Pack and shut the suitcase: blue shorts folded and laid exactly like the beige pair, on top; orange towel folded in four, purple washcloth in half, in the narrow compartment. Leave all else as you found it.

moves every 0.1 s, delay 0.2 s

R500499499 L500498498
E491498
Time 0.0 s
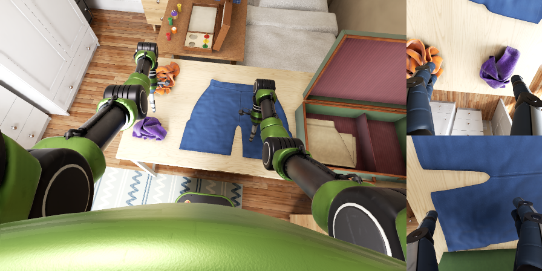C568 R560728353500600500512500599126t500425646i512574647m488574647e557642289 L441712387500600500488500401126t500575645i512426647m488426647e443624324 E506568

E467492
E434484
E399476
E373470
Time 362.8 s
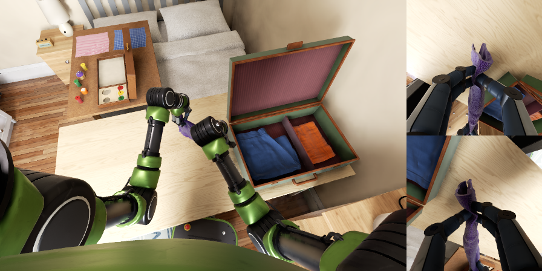C563 R510688336498600501438500422000t500488644i512503645m488502647e543656252 L476688366502600498565500576000t500510645i512496646m488496646e446656271 E508562

B501497491
R497499500 B503497488
B507493476
B511489461
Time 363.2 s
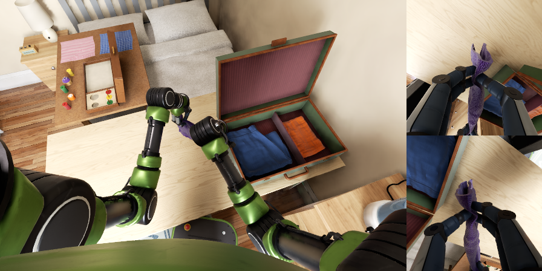C562 R511688337499600501437500422000t500488644i512502645m488502647e544656252 L476688366502600498565500576000t500510645i512496646m488496646e448656272 E508562

B514484448
B516481438
B518479430
B520478424
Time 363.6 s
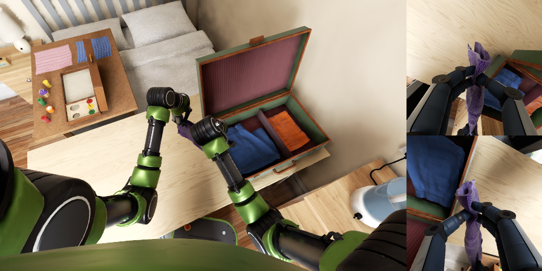C562 R512688337499600501437501422000t500488644i512502645m488502647e545656253 L478688367503600498565500576000t500510645i512496646m488496646e448656271 E508562

B521476420
B520476420
B519476421
B519478425
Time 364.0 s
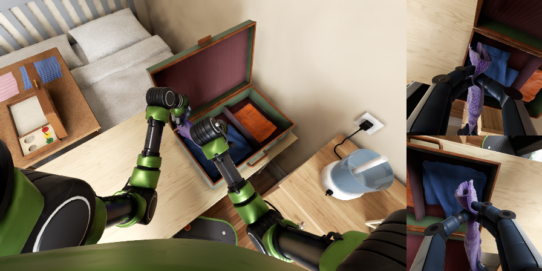C563 R511688336499600501437500422000t500488644i512502645m488502647e543656252 L477688366503600498565500576000t500510645i512496646m488496646e446656270 E508562

B518480431
B516483441
B512486452
B509489464
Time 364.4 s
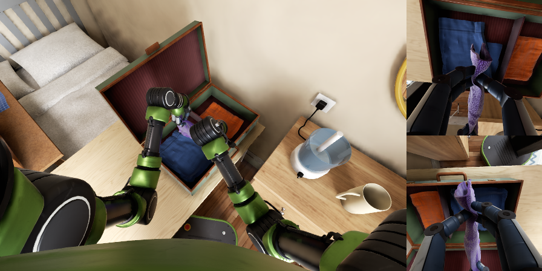C563 R510688336499600501437500422000t500488644i512502645m488502647e542656252 L476688366502600498565500576000t500510645i512496646m488496646e446656270 E508562

B506494477
hold
hold
hold
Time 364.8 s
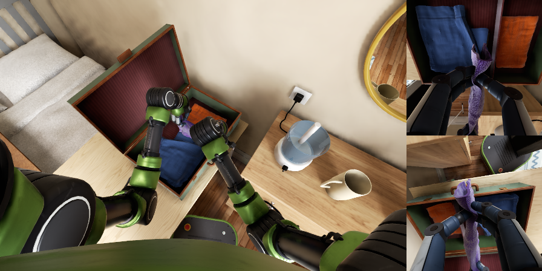C563 R510688336499600501437500422000t500488644i512502645m488502647e543656251 L476688366502600498565500576000t500510645i512496646m488496646e447656271 E508562

hold
hold
hold
hold
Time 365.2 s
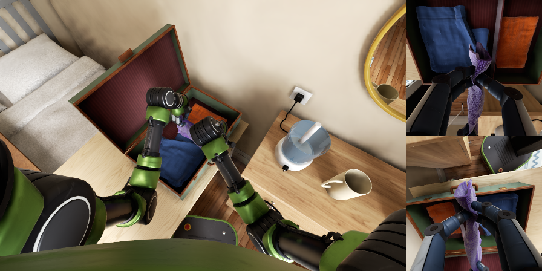C562 R511688337499600501437501422000t500488644i512502645m488502647e545656252 L477688366503600498565500576000t500510645i512496646m488496646e449656272 E508562

hold
hold
hold
hold
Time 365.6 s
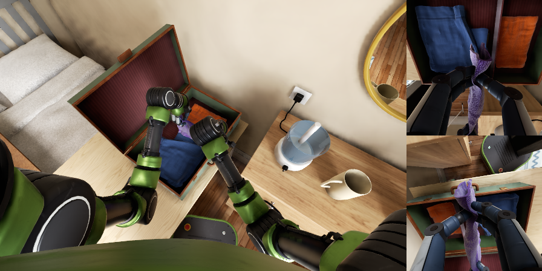C563 R511688337499600501437500422000t500488644i512502645m488502647e544656252 L476688366502600498565500576000t500510645i512496646m488496646e448656272 E508562

hold
hold
hold
hold
hold
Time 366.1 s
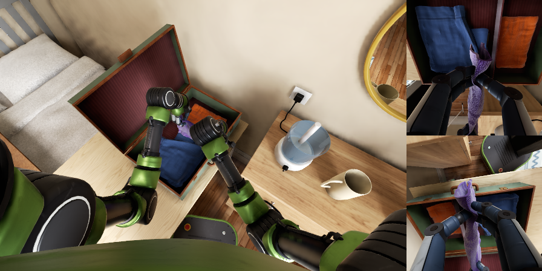C563 R511688337499600501437500422000t500488644i512502645m488502647e545656252 L477688366503600498565500576000t500510645i512496646m488496646e448656272 E508562

hold
hold
hold
hold
hold
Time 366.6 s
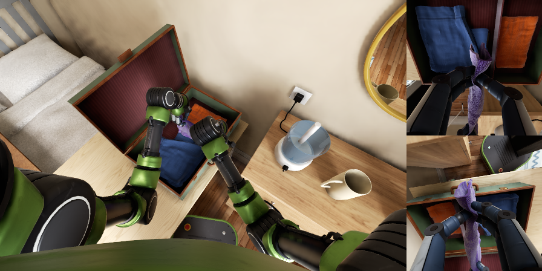C563 R511688337499600501437500422000t500488644i512502645m488502647e545656252 L477688366503600498565500576000t500510645i512496646m488496646e448656272 E508562

hold
hold
R499500501 L499499501
R497500504 L497500503
R495501508501499499500 L494501507501499500500
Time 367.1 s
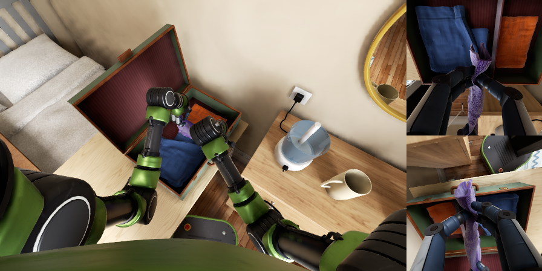C563 R511688337499600501437500422000t500488644i512502645m488502647e545656252 L477688366503600498565500576000t500510645i512496646m488496646e448656272 E508562

R493502511501498499500 L491502509
R490503514502498499500 L489503512501498500500
R488504517502498499500 L487504514501498501500
R487506518502498499500 L486506516502498501500
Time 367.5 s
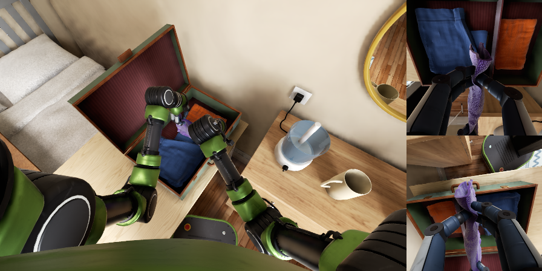C563 R509688339500600502438501422000t500488644i512502645m488502647e543656254 L475688369503600498565500576000t500510645i512496646m488496646e448656274 E508562

R488507518502498499500 L486508516502498501500
R488509518502497499500 L486509516502498500500
R489509518503497498500 L486509515502498500500
R489511517 L487510515502498500500
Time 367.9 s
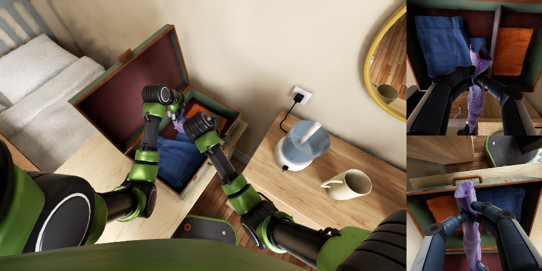C563 R505690345501600504440503420000t500488644i512502645m488502647e540654258 L470690374502600500563499578000t500510645i512496646m488496646e448655277 E508562

R489511517502498499500 L487511514502498501500
R489512516502498499500 L488512514
R489513516502498499500 L488512514501498501500
R489514516502498499500 L488513514501498501500
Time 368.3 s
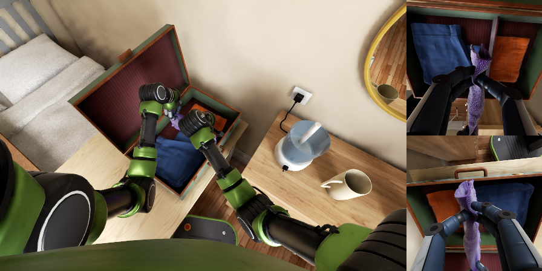C563 R501694352503600506443506418000t500488644i512502645m488502647e537653263 L466694379502600502561498579000t500510645i512496646m488496646e447654280 E508562

R490514515502498499500 L488514513502498500500
R491512513502498499500 L490513511
R493511510502498499500 L492511509502499500500
R494508508 L494508506
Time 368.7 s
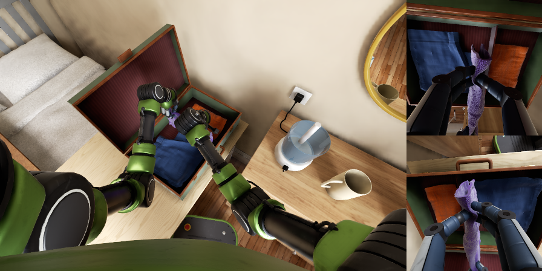C563 R498699358504600508445509417000t500488644i512502645m488502647e534650267 L461699385501600503559497581000t500510645i512496646m488496646e446653283 E508562

R496506506 L496506504501499501500
R498503503 L498503502
hold
hold
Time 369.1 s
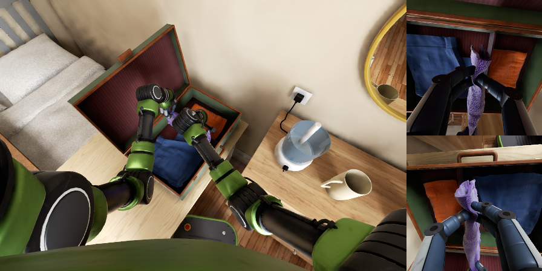C563 R495702361505599509446510416000t500488644i512502645m488502647e532649269 L459702388501600504558496581000t500510645i512496646m488496646e446653284 E508562

hold
hold
hold
hold
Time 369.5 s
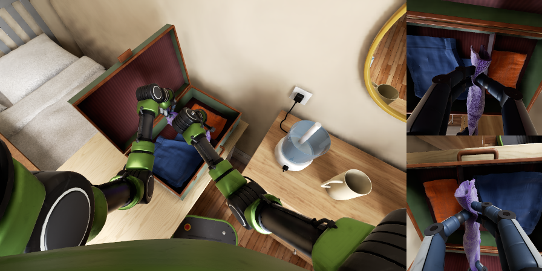C563 R495703362505599509446510416000t500488644i512502645m488502647e532649270 L458703388500600504558496581000t500510645i512496646m488496646e446652285 E508562

L502499499
hold
hold
hold
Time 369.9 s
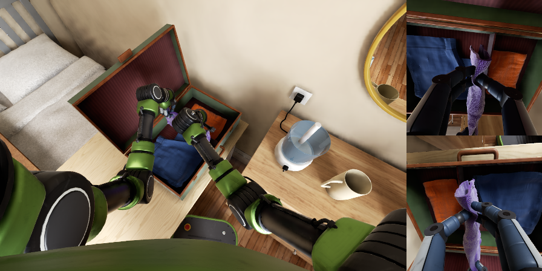C563 R495703362505599509446510416000t500488644i512502645m488502647e532649270 L459703388501600504558496581000t500510645i512496646m488496646e446652285 E508562

hold
L501498498
hold
R501498499e500504501 Le500503502
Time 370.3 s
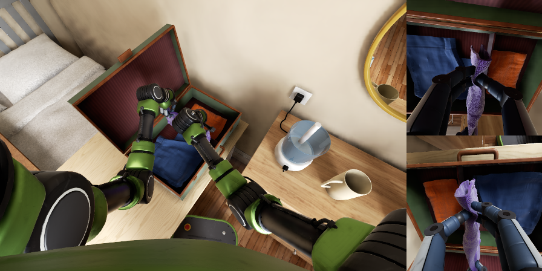C563 R495703362505599509446510416000t500488644i512502645m488502647e532649270 L459703388501600504558496581000t500510645i512496646m488496646e446652285 E508562

Re500507501 Le500506503
Re500510501 Le500509504
Re499511501 L501498500500500500500e500510504
Re499512502 Le500512504
Re499514502 Le500514504
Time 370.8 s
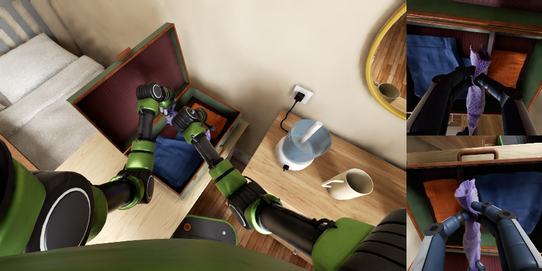C563 R495700362505599509446510416000t500488644i512502645m488502647e532648270 L459700388501600504558496581000t500510645i512496646m488496646e446652285 E508562

Re499516502 L500498499e500516504
Re499518502 Le500518504
Re498519503 Le500519505
Re498521503 Le500520506
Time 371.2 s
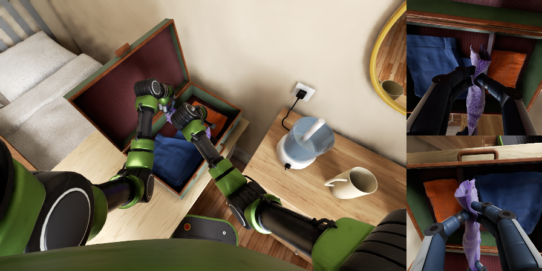C563 R495695362505599509446510416000t500488644i512502645m488502647e531648270 L459695388501600504558496581000t500510645i512496646m488496646e446651286 E508562

Re498522504 Le500521506
Re497523504 Le500523507
Re497523505 Le500523508
Re496523506 Le500523509
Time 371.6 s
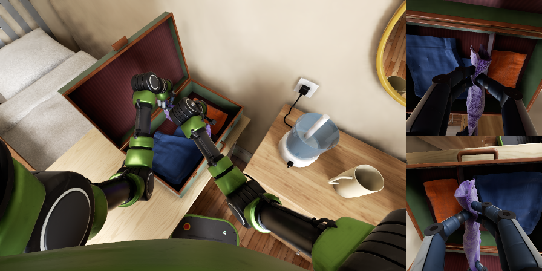C563 R495688362505599509446510416000t500488644i512502645m488502647e531647271 L459688388501600504558496581000t500510645i512496646m488496646e446651287 E508562

Re496523506 Le500523509
Re496523506 Le500523510
Re496523507 Le500523510
Re495522507 Le500522511
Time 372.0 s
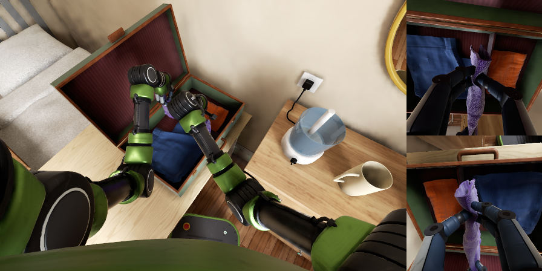C563 R495679362505599509446510416000t500488644i512502645m488502647e530646272 L459678388501600504558496581000t500510645i512496646m488496646e446650289 E508562

Re495522508 Le500522511
Re495521508 Le500521512
Re495521508 Le500521512
Re495521508 Le500520512
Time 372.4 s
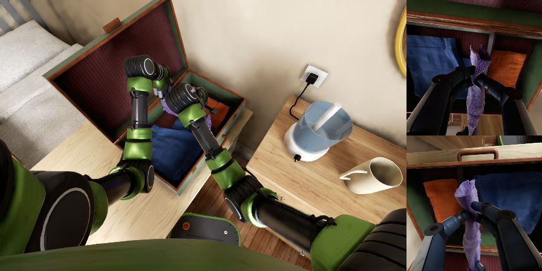C563 R495669362505599509446510416000t500488644i512502645m488502647e529645274 L459669388501600504558496581000t500510645i512496646m488496646e446648292 E508562

Re494520509 Le500520513
Re494520509 Le500520513
Re494520509 Le500520514
Re494520510 Le500519514
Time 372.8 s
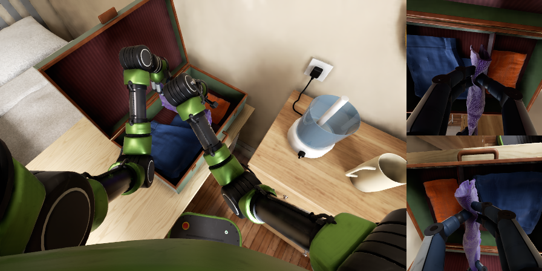C563 R495660362505599509446510416000t500488644i512502645m488502647e527643277 L459661388501600504558496581000t500510645i512496646m488496646e446647296 E508562

Re493519510 Le500519514
Re493519510 Le500518514
Re493518510 Le500518514
Re494517510 Le500517514
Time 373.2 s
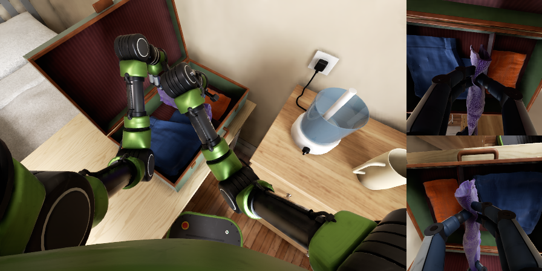C563 R495652362505599509446510416000t500488644i512502645m488502647e525641280 L459651388501600504558496581000t500510645i512496646m488496646e446644300 E508562

Re494514509 Le500514513
Re495512508 Le500512511
R501500499e496509506 Le500509509
Re497508505 L501500498e500508507
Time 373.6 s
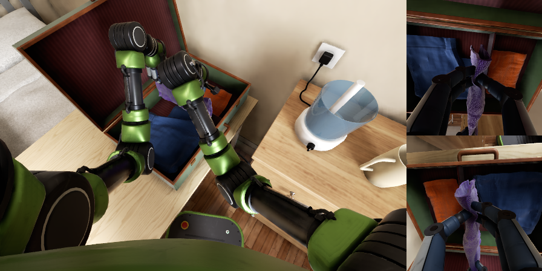C563 R495643362505599509446510416000t500488644i512502645m488502647e523639283 L459643388501600504558496581000t500510645i512496646m488496646e446642304 E508562

Le500506506
hold
Re499504503 L501500499e500503504
hold
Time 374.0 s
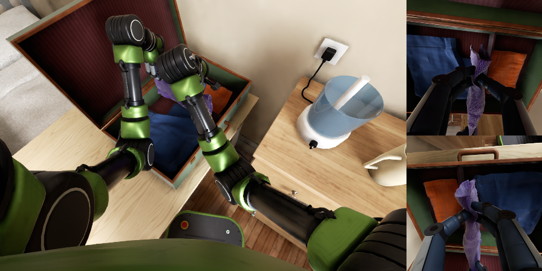C563 R495639362505599509446510416000t500488644i512502645m488502647e522637285 L459639388501600504558496581000t500510645i512496646m488496646e447641307 E508562

hold
hold
hold
R501502499 L501502499
R502505499 L502505499
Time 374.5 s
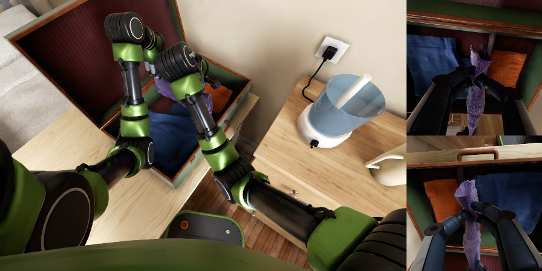C563 R495638362505599509446510416000t500488644i512502645m488502647e521637285 L459638388501600504558496581000t500510645i512496646m488496646e447641308 E508562

R502509500 L503509501
R503512502 L504512502
R505516504 L504515503
R506518506501499500500 L505518505
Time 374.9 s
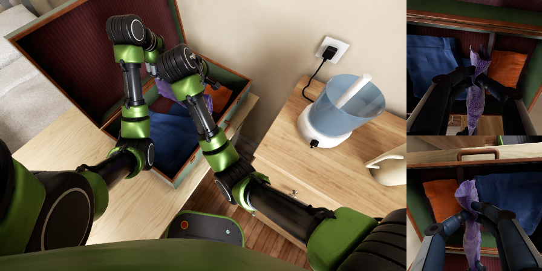C563 R495640362505599509446510416000t500488644i512502645m488502647e522638285 L459640389501600504558496581000t500510645i512496646m488496646e447641307 E508562

R507519507 L506518507
R508519508 L508519508
R509518510 L509517510
R510516512 L510516511
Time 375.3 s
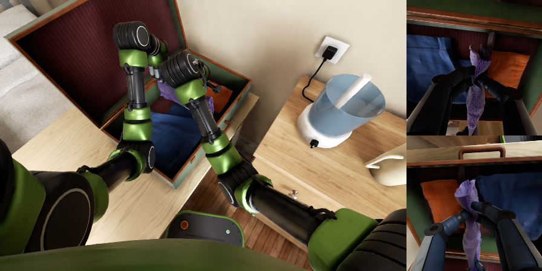C563 R497646364505599510447511416000t500488644i512502645m488502646e524640283 L461646391501600504558497581000t500510645i512496646m488496646e447642305 E508562

R511513513 L511514513
R512512514 L511513514
R512511514 L512511515
R512511515 L512510515
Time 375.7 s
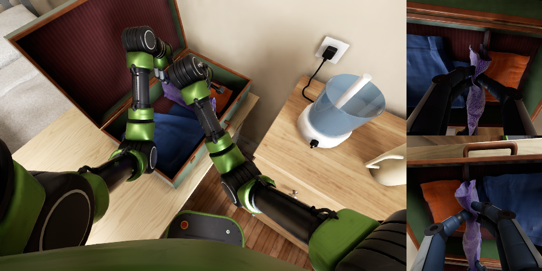C563 R500652369505599510447511416000t500488644i512502645m488502646e526640283 L464652395501600504558497581000t500510645i512496646m488496646e448642305 E508562

R512511515 L512511515
R512512515 L512512514
R511512514 L512512514
R512512514 L511511514
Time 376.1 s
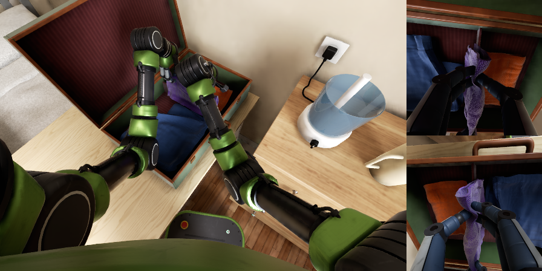C563 R504656374505599510447511416000t500488644i512502645m488502646e528640285 L468656400501600504558497581000t500510645i512496646m488496646e450641307 E508562

R511512514 L511511515
R512512515 L512512514
R511512515 L512512514
R512512514 L512512514
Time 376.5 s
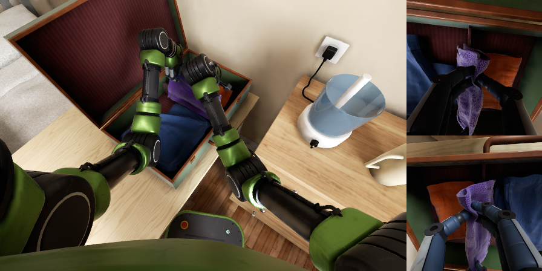C563 R507660379505599510447511416000t500488644i512502645m488502646e530640286 L471660406500600504558497581000t500510645i512496646m488496646e451639310 E508562

R511512514 L511512514
R512512514 L511513514
R511513514 L511512514
R511513514 L511512514
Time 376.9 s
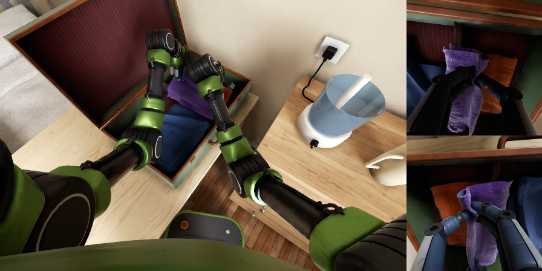C563 R511664384505599510447511416000t500488644i512502645m488502646e531639288 L475665411501600504558497581000t500510645i512496646m488496646e453637312 E508562

R511513514 L511513513
R511513514 L511513514
R511513513 L511513514
R511513513 L511513514
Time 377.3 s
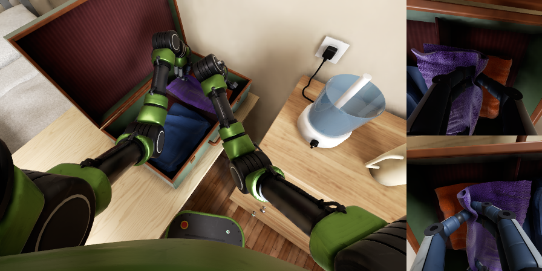C563 R515669390505599510447511416000t500488644i512502645m488502646e533638291 L479669416501600504558497581000t500510645i512496646m488496646e455634315 E508562

R511513514 L511512513
R511513514 L511513513
R511512514 L511512514
R511512514 L511512514
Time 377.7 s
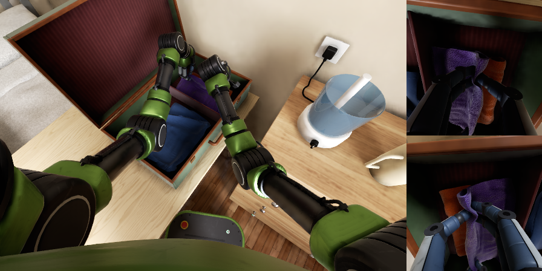C563 R518674394505599510447511416000t500488644i512502645m488502646e534636293 L482674421500600504558497581000t500510645i512496646m488496646e456630319 E508562

R510510513 L510510513
R509509511 L509509510
R507506508 L507506508
R506505505 L505504505
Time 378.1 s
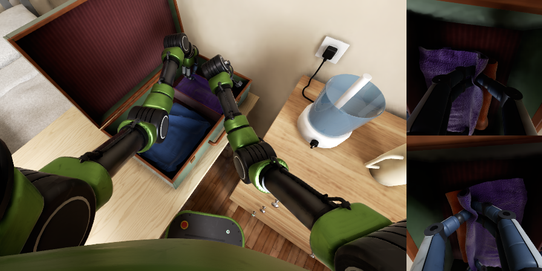C563 R522678399505599510447511416000t500488644i512502645m488502646e535634296 L486678426500600504558497581000t500510645i512496646m488496646e458625323 E508562

hold
hold
hold
R500499499
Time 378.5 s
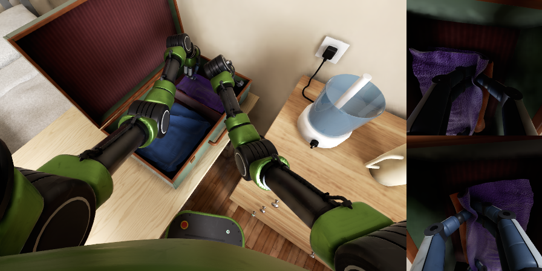C563 R523680401505599510447511416000t500488644i512502645m488502646e536633298 L487680428500600504558497581000t500510645i512496646m488496646e460622326 E508562

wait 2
Rt500525486i500483490m500480488 Lt500474485i500519489m500520489
Rt500511494i500497497m500495495 Lt500488493i500505495m500505495
Rt500492500i500517501m500516500 Lt500509500i500485500m500485500
Rt500481501i500526501m500521500 Lt500520501i500477501m500475501
Rt500479502i500526501m500527501 Lt500523502i500475501m500475501
Rt500486501i500516500m500518500 Lt500515501i500484501m500484501
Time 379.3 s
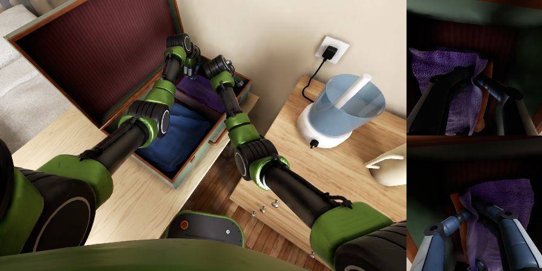C563 R523680402505599510447511416001t500488643i512506645m488506646e536633298 L487680428501600504558496581001t500510644i512492645m488493646e460622326 E508562

Rt500495500i500506500m500509500 Lt500505500i500494500m500494500
Rm500502500
hold
Rt500504500i500497500m500497500
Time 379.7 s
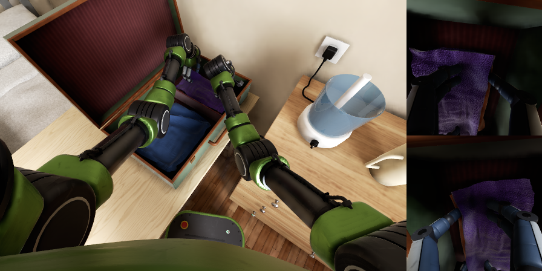C563 R523680402505599510447511416044t500469645i512530646m488530646e536633298 L487680428501600504558496581044t500531646i512470647m488470647e460622326 E508562

Rt500509498i500494499m500493499
Rt500511498i500492499m500492499 L501498499
R501498499t500507499
R501497500t500494502i500503501m500504501 L501497499
R501496500t500491502i500506501m500507501 L501496499
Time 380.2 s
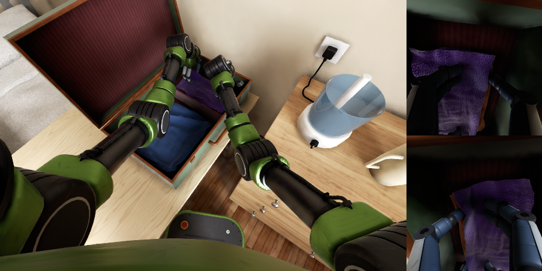C563 R523680402505599510447511416031t500476644i512525646m488525646e536633298 L487680428501600504558496581044t500531645i512470647m488470647e460622326 E508562

R501495500 L501495500
R501495500 L501494500
R501493500m500501500 L501493500
R501492500 L501492500
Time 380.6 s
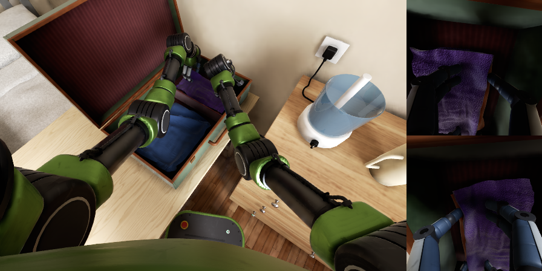C563 R524679402505599510447511416040t500471645i512528646m488528646e536632298 L488679428501600504558496581044t500531645i512470647m488470647e460621326 E508562

R502490500 L502489500
R502488501 L502487500
R502486501 L502485501
R502483501 L501484501
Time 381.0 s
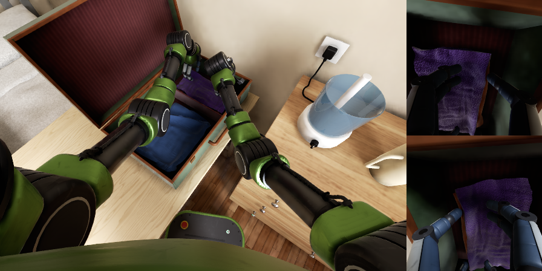C563 R524677402505599510447511416042t500470645i512529646m488529646e536632299 L488677428501600504558496581044t500531645i512470647m488470647e460621327 E508562

R501481500 L501481500
R500477499 L500478498
R499474497 L499473497
R498471494 L497471494
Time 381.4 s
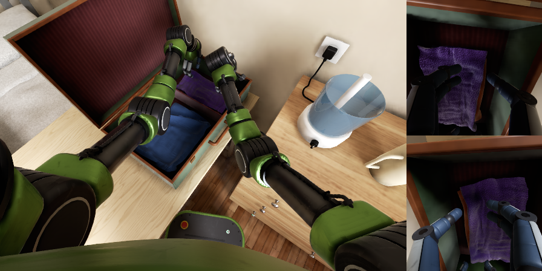C563 R524672403505599510447511416042t500470645i512529646m488529646e536631300 L488672429501600504558496581044t500531645i512470647m488470647e460620327 E508562

R496469492 L496468492
R494467490 L494467489
R492467488 L493467487
R492468486 L491468486
